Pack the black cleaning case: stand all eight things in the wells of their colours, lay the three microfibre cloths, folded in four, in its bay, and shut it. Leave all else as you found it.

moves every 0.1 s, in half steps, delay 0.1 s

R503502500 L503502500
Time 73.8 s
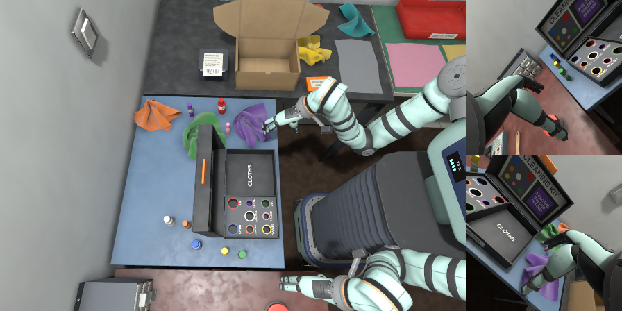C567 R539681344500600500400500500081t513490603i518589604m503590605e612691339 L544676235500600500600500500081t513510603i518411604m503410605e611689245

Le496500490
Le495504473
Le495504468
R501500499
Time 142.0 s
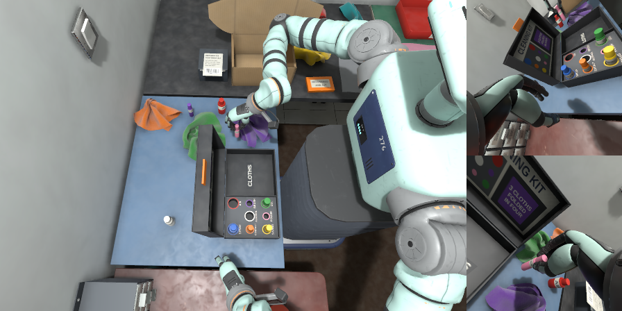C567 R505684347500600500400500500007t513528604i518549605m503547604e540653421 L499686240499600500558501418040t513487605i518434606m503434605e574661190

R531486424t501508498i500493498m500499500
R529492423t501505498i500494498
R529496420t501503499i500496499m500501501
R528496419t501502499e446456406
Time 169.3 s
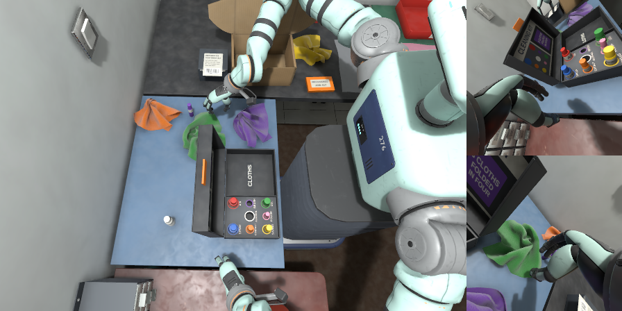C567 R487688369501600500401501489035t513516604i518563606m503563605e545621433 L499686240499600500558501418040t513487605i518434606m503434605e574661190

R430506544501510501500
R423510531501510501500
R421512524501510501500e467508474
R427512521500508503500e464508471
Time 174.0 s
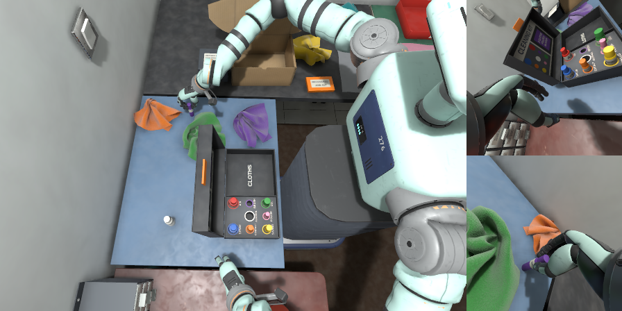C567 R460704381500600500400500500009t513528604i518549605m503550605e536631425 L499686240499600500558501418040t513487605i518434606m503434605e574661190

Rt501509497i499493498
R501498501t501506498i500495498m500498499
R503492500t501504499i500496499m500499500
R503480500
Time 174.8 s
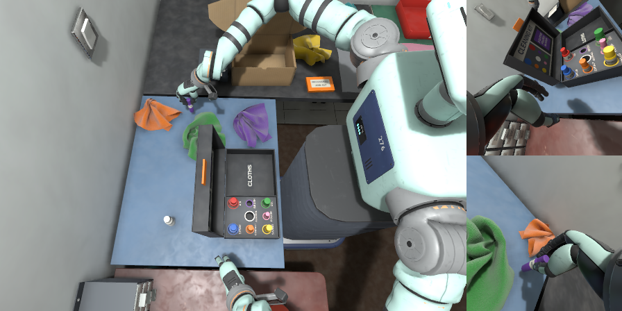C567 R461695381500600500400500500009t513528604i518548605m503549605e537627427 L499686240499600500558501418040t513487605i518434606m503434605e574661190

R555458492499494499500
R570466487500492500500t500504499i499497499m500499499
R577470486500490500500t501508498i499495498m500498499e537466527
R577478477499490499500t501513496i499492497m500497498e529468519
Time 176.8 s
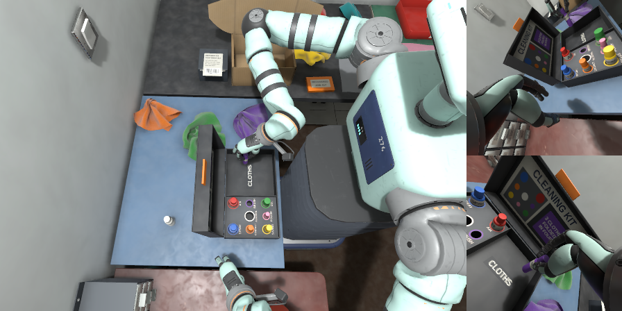C567 R511685321501600501401501489009t513527604i518548605m503549604e518629397 L499686240499600500558501418040t513487605i518434606m503434605e574661190

R512506418497506500500t501509497i499494498m500497499
R511508419497508500500t501513496i499492497m500496499
R511510419500508500500t501511496i500493497
R511512428500510500500t500509498
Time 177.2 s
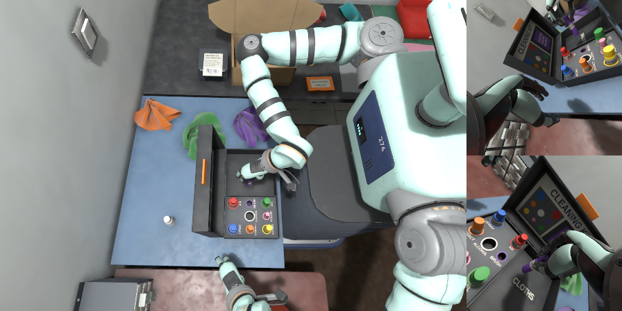C567 R513687304501600500400501494007t513529604i518548605m504549605e514630376 L499686240499600500558501418040t513487605i518434606m503434605e574661190

R510516443499508501500t500507498i500495498
R506520464499504501500t500506499
R503522486t500505499i499497499m500497499
R500522500t500504499i499498500m500498499
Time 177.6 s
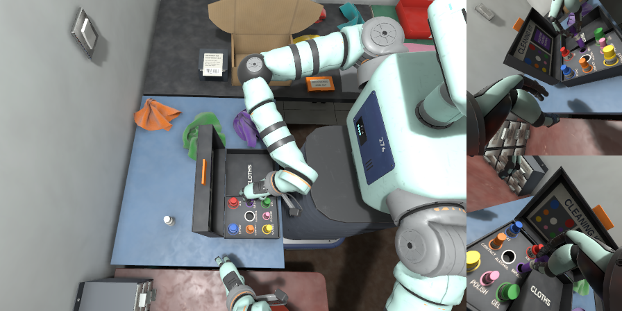C567 R515691290500600501400500500007t513528604i518547605m504549605e515632360 L499686240499600500558501418040t513487605i518434606m503434605e574661190

R502516504497500500500t500503499i499499500
R503508503t500502500i500499500m500499500
Rt500501500
hold
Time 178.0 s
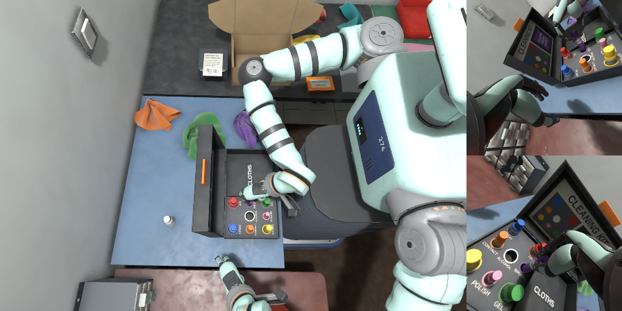C567 R515693290500600500400500500009t513527605i518548605m503549605e515634360 L499686240499600500558501418040t513487605i518434606m503434605e574661190

Rm500499500
Rt500501500i499500500
hold
hold
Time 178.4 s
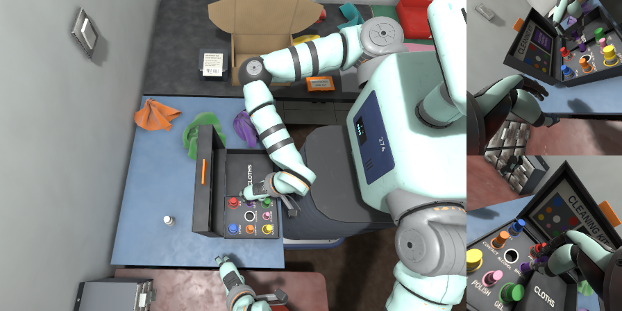C567 R515693290500600500400500500010t513526605i518548606m503549605e515634360 L499686240499600500558501418040t513487605i518434606m503434605e574661190

Rm500500499
Rt500501499
hold
R502500504
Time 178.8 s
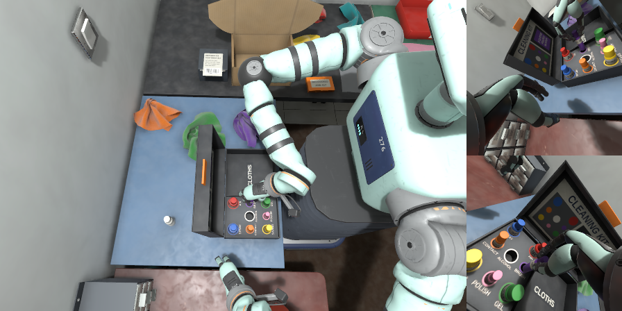C567 R515693290500600500400500500010t513526605i517548606m503550605e515634360 L499686240499600500558501418040t513487605i518434606m503434605e574661190

Ri501499500
Rt500504499i501498499m500499500
R501502501t500505499
Ri500498499
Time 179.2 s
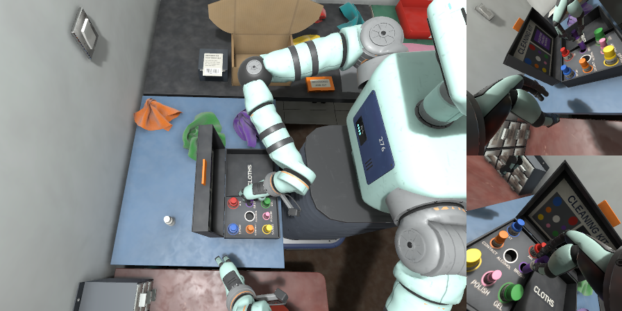C567 R515693291500600500400500500009t513527604i518547605m503550605e515634360 L499686240499600500558501418040t513487605i518434606m503434605e574661190

R501504501499500501500t501505499m500498500
R500504500497500503500m500498499
R500504500497500503500t501503499
R500504500497500503500t500503499
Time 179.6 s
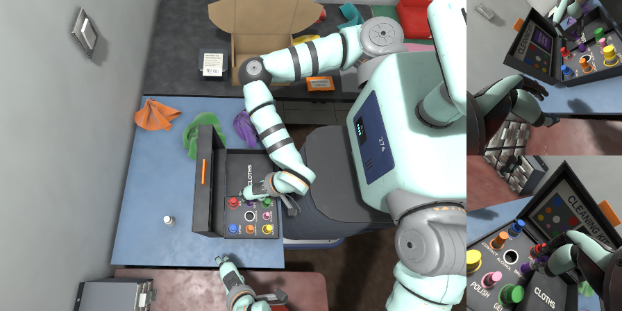C567 R515694290499600499400499500008t513528604i518548605m503550605e515635360 L499686240499600500558501418040t513487605i518434606m503434605e574661190

Rt500502500
R503502500499500501500
Rt500503500
Rt500504499
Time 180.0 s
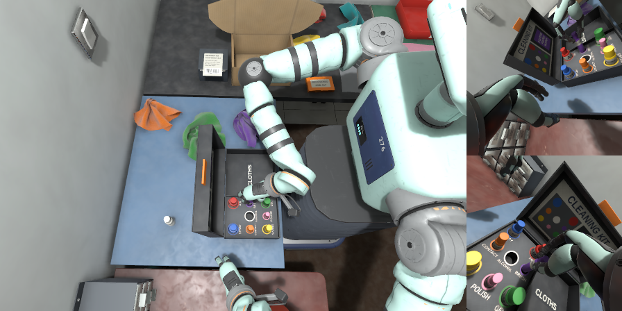C567 R514694290498600497400498500009t513527605i518547605m503549605e515636360 L499686240499600500558501418040t513487605i518434606m503434605e574661190

Rt500503499
Rt499502499
Rt499501500i500499500
hold
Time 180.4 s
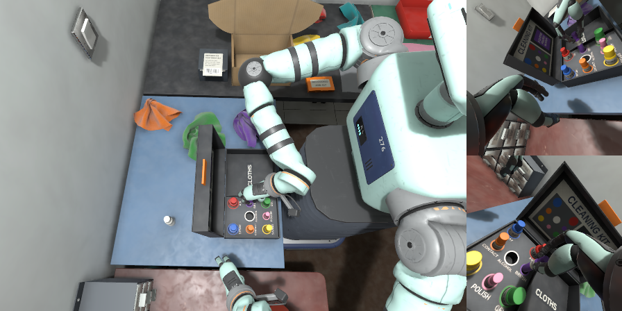C567 R514694290498600497400498500009t513527604i518547605m503549605e515636360 L499686240499600500558501418040t513487605i518434606m503434605e574661190

R503502503m500499500
hold
R504502504
R504504504t500501499
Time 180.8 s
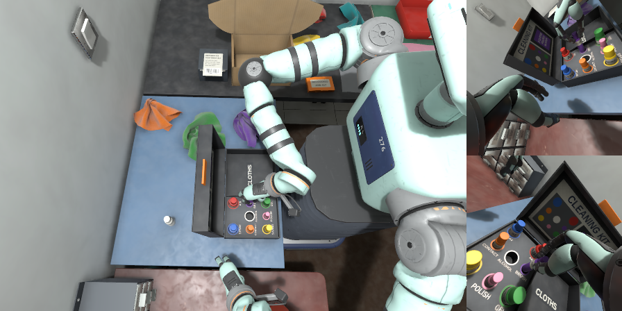C567 R515694290498600497400498500009t513527605i518547605m503549605e515636360 L499686240499600500558501418040t513487605i518434606m503434605e574661190

R503506503
R503508503
R503512503
R501512501
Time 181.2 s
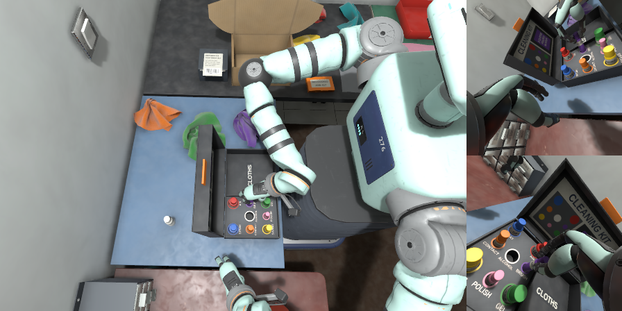C567 R515695290498600497400498500009t513526604i518547605m503549605e515636361 L499686240499600500558501418040t513487605i518434606m503434605e574661190

R501510501
Rt501503500
R503504503
hold
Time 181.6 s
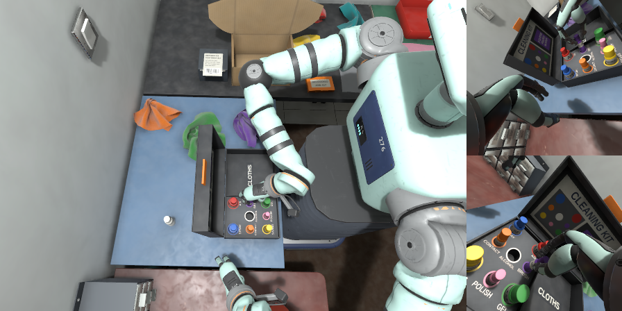C567 R515697290498600498400498500009t513526604i518547605m503549605e516638360 L499686240499600500558501418040t513487605i518434606m503434605e574661190

hold
Rt500501500
hold
R501502501
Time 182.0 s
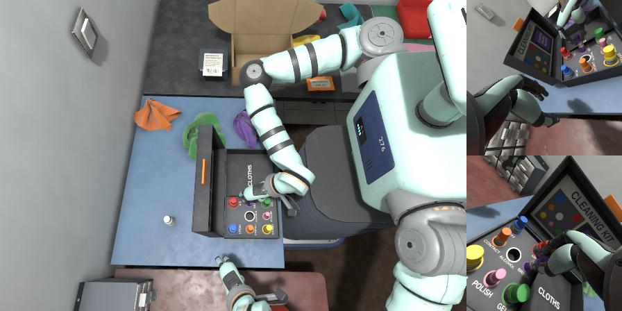C567 R515697291498600497400498500009t513527605i518547605m503549605e516638361 L499686240499600500558501418040t513487605i518434606m503434605e574661190

hold
R501504501
R501508501
R501510501
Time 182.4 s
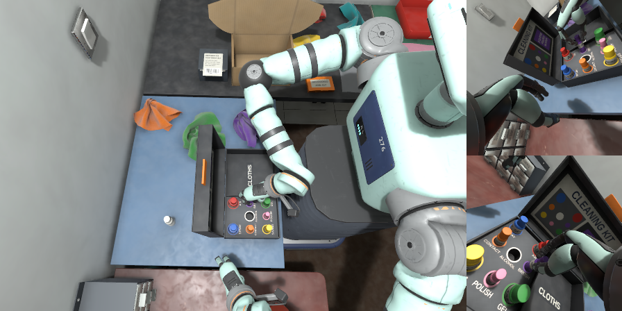C567 R515698290498600497400498500009t513526605i518547605m503549605e516638361 L499686240499600500558501418040t513487605i518434606m503434605e574661190

R501512501
R501514501t499501499
R503514503
R503512503
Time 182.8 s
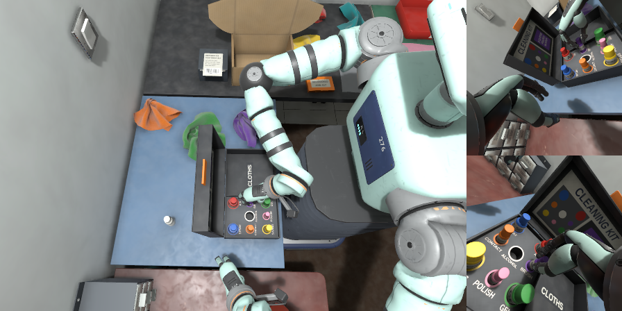C567 R515700290498600498400498500009t513526605i518547605m503549605e516640360 L499686240499600500558501418040t513487605i518434606m503434605e574661190

R501508501
hold
Rt500502500
R503502503
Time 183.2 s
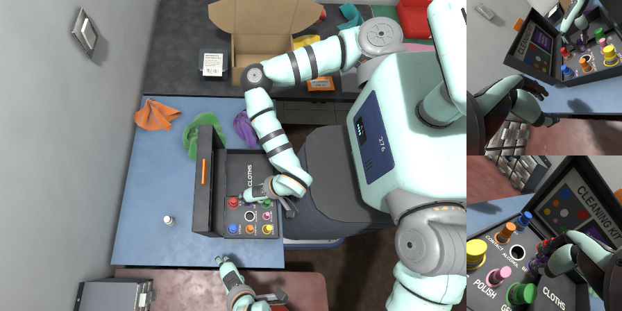C567 R515702290498600497400498500010t512526604i518547605m503549605e517641360 L499686240499600500558501418040t513487605i518434606m503434605e574661190

hold
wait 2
Rt500501500
Rt500499500i500501500m500501500
Rt500498500i500502500m500502500
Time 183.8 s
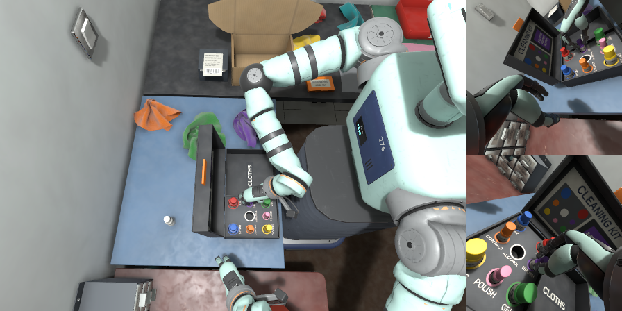C567 R515702290498600497400498500009t513526605i518547605m503549605e517641360 L499686240499600500558501418040t513487605i518434606m503434605e574661190

Rt500497500i500503500m500503500
Rt500497500i500503500m500503500
Rt500493500i500510500m500507500
Ri500510500m500508500
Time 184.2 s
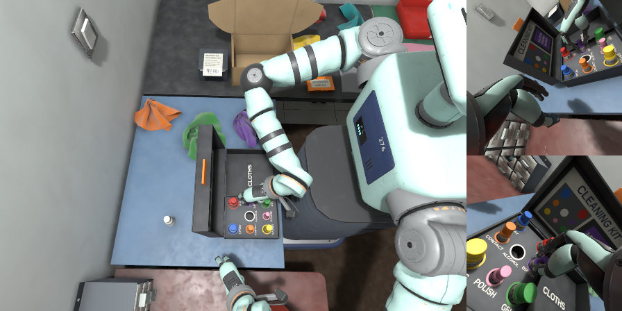C567 R515702290498600497400498500014t512524605i518550605m503552605e517641360 L499686240499600500558501418040t513487605i518434606m503434605e574661190

Rt500496500
hold
hold
hold
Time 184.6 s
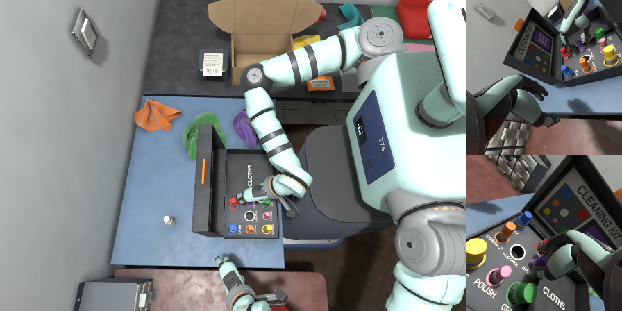C567 R515702290498600497400498500029t512518605i518560605m503560605e517641360 L499686240499600500558501418040t513487605i518434606m503434605e574661190

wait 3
B501500500
hold
B502499500
hold
B502499500
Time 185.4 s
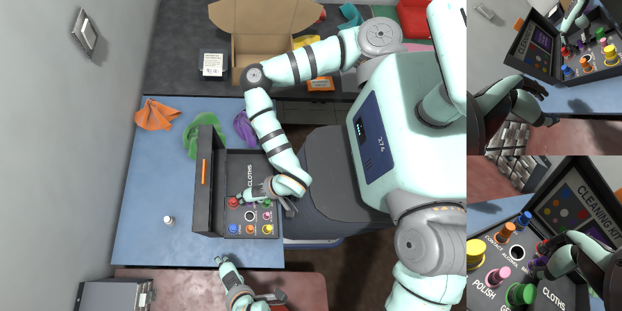C567 R514702290498600498400498500029t512518605i518560605m503560605e516641361 L498686240499600500558501418040t513487605i518434606m503434605e574661190

B503499500
B504499500
B504499500
B504499500
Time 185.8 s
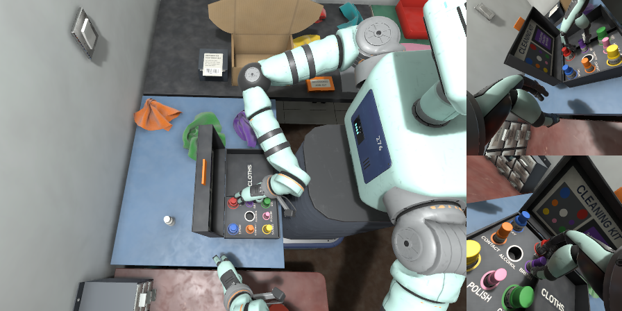C567 R513702291498600497400498500029t512518605i518560605m503560605e515641361 L497686241499600500558501418040t513487605i518434606m503434605e572661191

B505499500
B505499500
Rt501501500m501500500 B505498500
Rt501503499 B505498500
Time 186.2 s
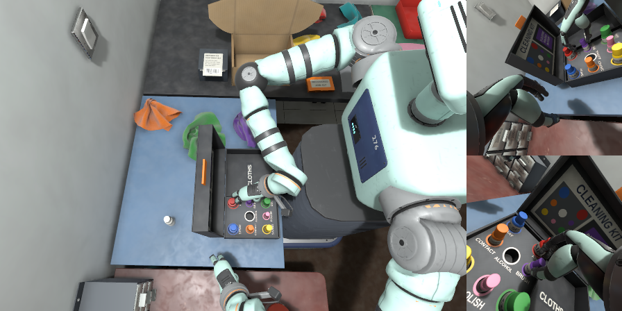C567 R511702291498600497400498500031t512517605i518560605m503560605e513641361 L495686241499600500558501418040t513487605i518434606m503434605e570661191

Ri499501500 B505499500
Rt500506499 B505499500
Rt500507499i499503500 B505498500
Rt500508499i500504500 B505498500
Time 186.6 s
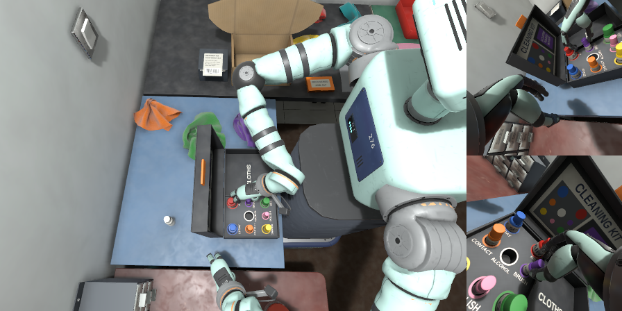C567 R510702292498600497400498500031t513515605i518557605m503559605e511641362 L493686242499600500558501418040t513487605i518434606m503434605e568661192

Rt501509499i500505501 B504499500
B504499500
R497502500500502500500t501510499i500506501 B504499500
B504499500
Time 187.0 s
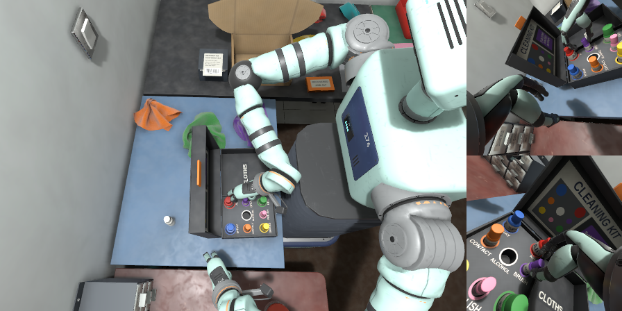C567 R508702293498600497400498499031t512516605i518558605m504560605e509641363 L491686243499600500558501418040t513487605i518434606m503434605e566661192

Rt501510498 B503499500
Rt501510498i500504500 B503499500
Rt501510498
Rt501510498 B502499500
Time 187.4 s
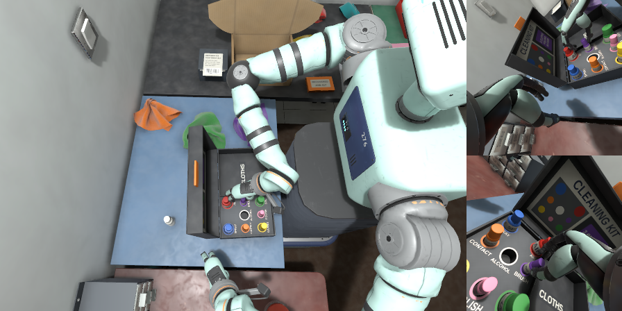C567 R506702293498600497400498500030t512517605i518560606m504560605e507641363 L489686243499600500558501418040t513487605i518434606m503434605e565661193

Ri500502500
hold
Rt501510498
Ri500501500
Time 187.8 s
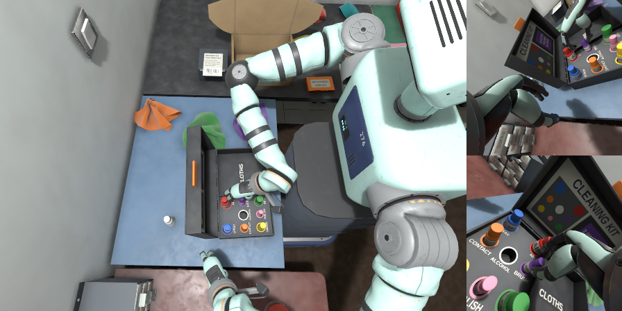C567 R505702293498600497400498500030t512518604i518561605m504560605e507641363 L489686243499600500558501418040t513487605i518434606m503434605e564661193

hold
Rt502510498
hold
Ri500501500
Ri500499500
Rt502511498
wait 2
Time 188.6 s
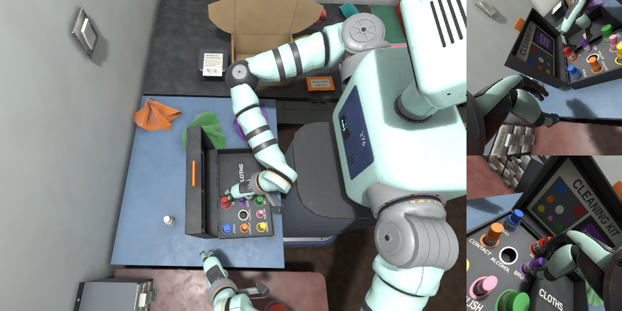C567 R506702293498600497400498500029t513518604i518560605m504560605e507641363 L489686243499600500558501418040t513487605i518434606m503434605e564661193

R501500501500500500500
R502496504
R500488506
R502480507
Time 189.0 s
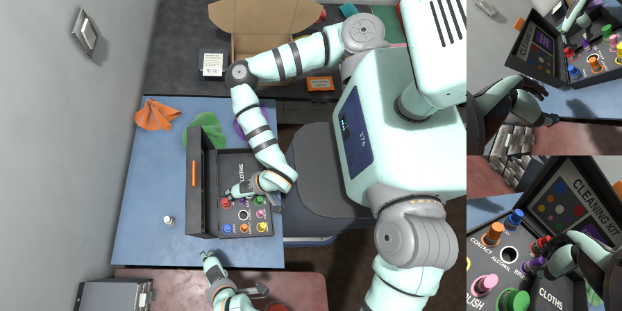C567 R506702294498600498400498500027t513520604i518560605m504560605e507641363 L489686243499600500558501418040t513487605i518434606m503434605e564661193

R502472507t501508499
R503464508t500501500
R501462523500494500500t499495501
R495466540501488499500t499492501
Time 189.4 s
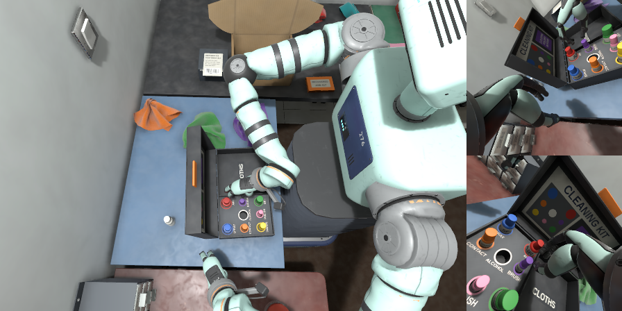C567 R506696295498600497400498500019t514528603i518560605m504560605e505636364 L489686243499600500558501418040t513487605i518434606m503434605e564661193

R489472561503482497500t499492501
R483478578504478498500
R486482587503482500500
R491486588501488499500
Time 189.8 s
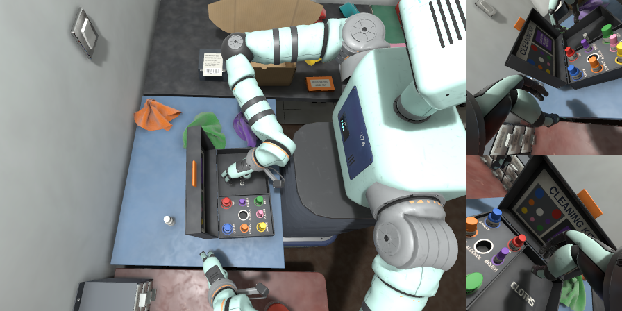C567 R503688307499600499401499487027t513521604i518560605m504560605e504631381 L489686243499600500558501418040t513487605i518434606m503434605e564661193

R492490586501492499500
R492490589503494500500
R492490589501496501500
R493492588500496500500
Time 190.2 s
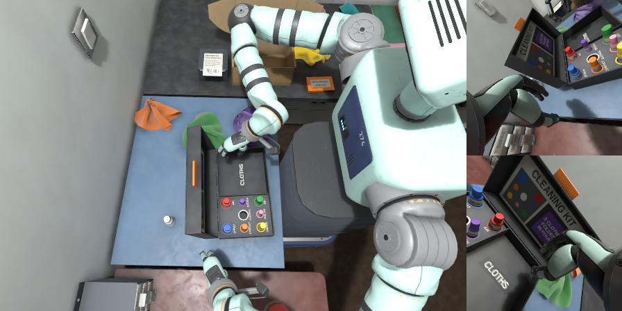C567 R501686324500600499402500480028t513520604i518560605m504560605e509628404 L489686243499600500558501418040t513487605i518434606m503434605e564661193

R493492588501496499500
R493492588501496499500
R495492581500496500500
R496492568
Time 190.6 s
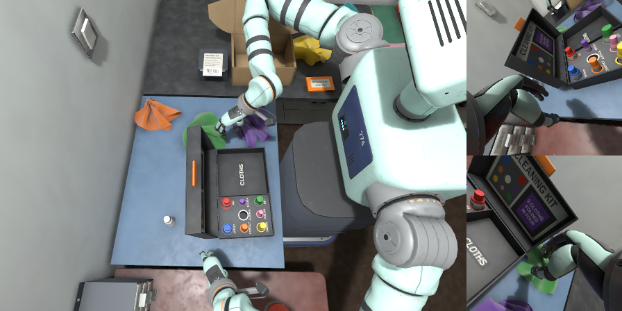C567 R498683346500600500403500476028t513520604i518560605m504560605e523623426 L489686243499600500558501418040t513487605i518434606m503434605e564661193

R497496547500498500500
R498498528
R499500513
hold
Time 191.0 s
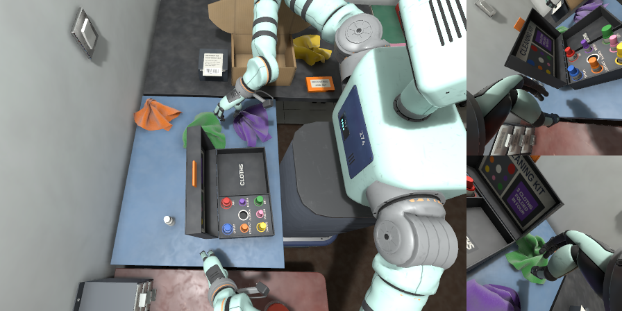C567 R497681358500600499403500474028t513520604i518560605m504560605e533619435 L489686243499600500558501418040t513487605i518434606m503434605e564661193

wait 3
R503502500
hold
hold
L497502500500504500500
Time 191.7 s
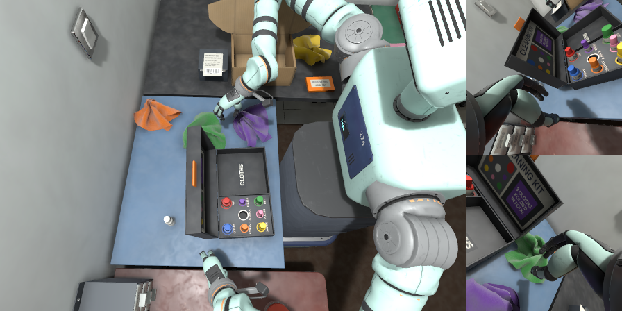C567 R497681358500600500403500474028t513520604i518560605m504560605e533619435 L489686243499600500558501418040t513487605i518434606m503434605e564661193

L489502500500508500500
L476504499500514500500
L466506498500522500500
L456506497500528500500
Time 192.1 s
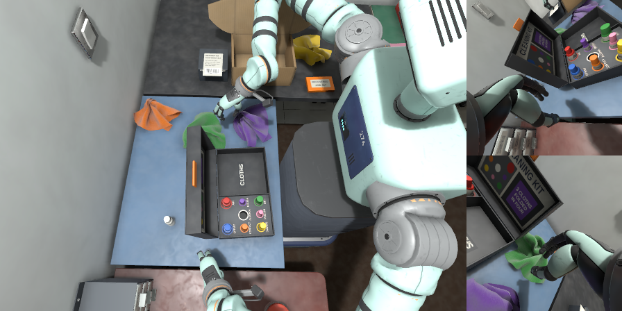C567 R497681358500600500403500474028t513520604i518560605m504560605e533619435 L486687243499600500552501415040t513487605i518434606m503434605e561661194

L450506497500532500500
L450506497499532501500
L449506501499532501500
L444506510500530500500
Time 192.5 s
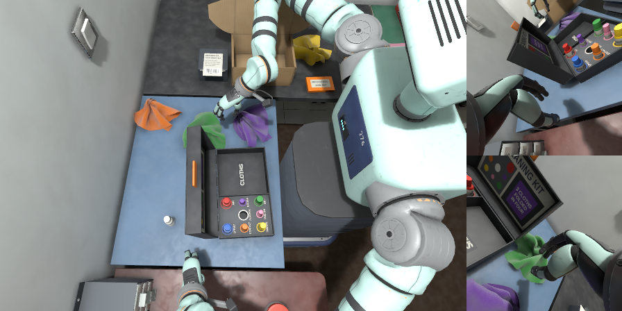C567 R497681358500600500403500474028t513520604i518560605m504560605e533619435 L476688242500600501533501406040t513487605i518434606m503434605e548660199

L438508521499530501500
L434510534499528501500
L430510544499526501500
L440508551497522503500
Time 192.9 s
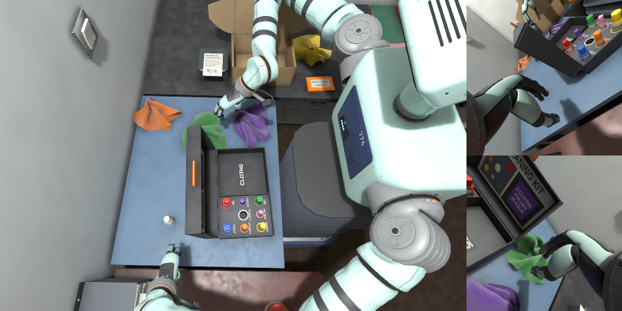C567 R497681358500600500403500474028t513520604i518560605m504560605e533619435 L461690246501600501507501400040t513487605i518434606m503434605e530656211

L456508555497518503500
L476508560499510501500
L494506564
R504502498 L500506564
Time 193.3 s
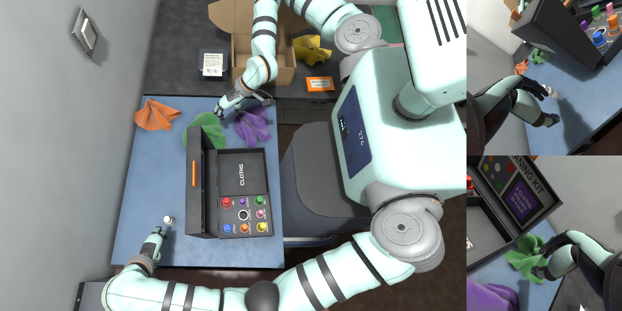C567 R497681358500600500403500474028t513520604i518560605m504560605e533619435 L450692258501600501493501400040t513487605i518434606m503434605e517652227

L503508564
L503508558
L503506549
L502504535
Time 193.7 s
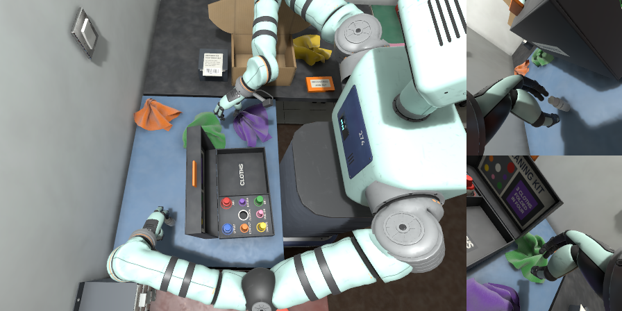C567 R497681358500600500403500474028t513520604i518560605m504560605e533619435 L450693272500600500493500400040t513487605i518434606m503434605e515654233

L503504520
L503502508
hold
hold
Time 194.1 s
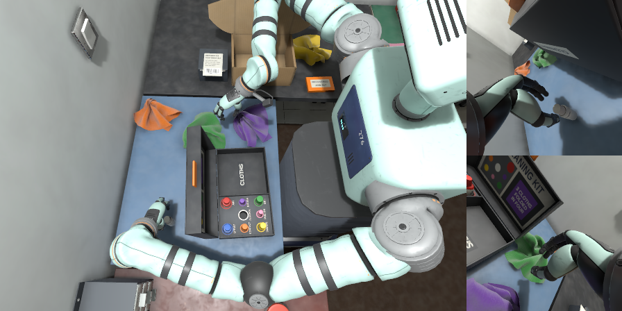C567 R497681358500600500403500474028t513520604i518560605m504560605e533619435 L449694278500600500493500400040t513487605i518434606m503434605e515654235

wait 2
L504502498
hold
L503500497
hold
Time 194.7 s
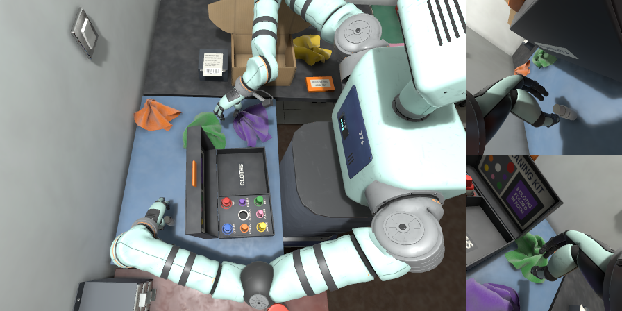C567 R497681358500600500403500474028t513520604i518560605m504560605e533619435 L450694278500600500493500400040t513487605i518434606m503434605e515654235

hold
hold
L503504500
L503508500
L504512498
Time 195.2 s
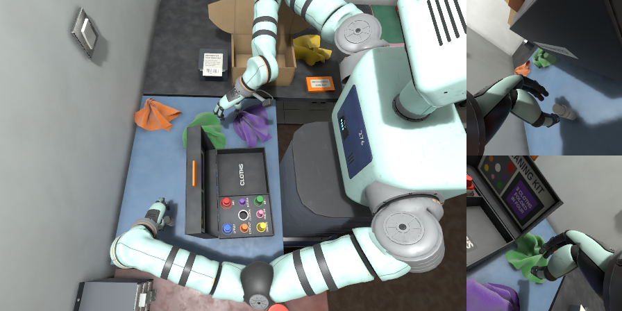C567 R497681358500600500403500474028t513520604i518560605m504560605e533619435 L450694277500600500493500400040t513487605i518434606m503434605e515654235

L504518498
L503524500
L503526500
L503524497
